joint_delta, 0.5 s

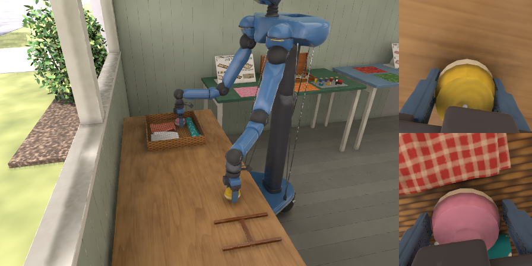R joints 2 22 73 0 -95 -1, 569 -232 30, 0 0 -100, -1 -100 0, 94. L joints 47 32 54 0 -87 -47, 450 608 20, 0 0 -100, 0 -100 0, 66. Torso joints 723. Base. Camera 820 1585 929, -19 -86 -48, -98 22 -2

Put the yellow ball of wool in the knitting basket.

R503505584500411497500 L478471655500375522498 B500500500
